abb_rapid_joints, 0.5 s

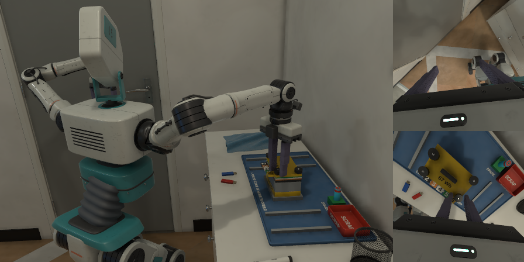R joints 48 137 -51 101 -60 91 2, 162 -609 116, 0 0 -100, -46 -89 0, 35. L joints -12 117 39 114 -55 100 -141, 334 338 157, 0 0 -100, 0 -100 0, 128. Torso joints 203. Base. Camera -716 -867 610, 79 50 -37, 52 -85 -6
T_ROB_R: MoveAbsJ [48.0,136.7,-51.3,100.7,-60.0,91.0,1.9], vmax, fine, tool0;
T_ROB_R: g_MoveTo 34.6;
T_ROB_L: MoveAbsJ [-11.9,117.2,39.0,114.1,-55.0,99.8,-140.6], vmax, fine, tool0;
T_ROB_L: g_MoveTo 128.0;
Set_torso [203.0];
Set_base [0.0,0.0,0.0];

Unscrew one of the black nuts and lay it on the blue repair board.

T_ROB_R: MoveAbsJ [47.2,137.2,-51.2,100.7,-59.4,90.5,69.6], vmax, fine, tool0;
T_ROB_L: MoveAbsJ [-11.9,117.2,39.0,114.0,-55.0,99.9,-140.6], vmax, fine, tool0;
Set_base [-0.3,0.0,0.0];
